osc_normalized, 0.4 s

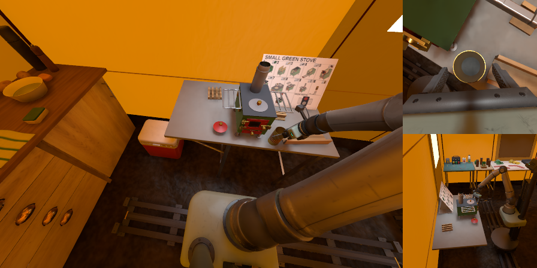R 455 -198 89, 35 26 -90, 59 -81 0, 89. Base. Camera 4 159 668, 56 8 -82, 13 -99 0

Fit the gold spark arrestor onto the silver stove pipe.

[0.064, 0.047, -0.166, 0.000, 0.000, 0.000, -0.61, 0.000, 0.000, 0.000]
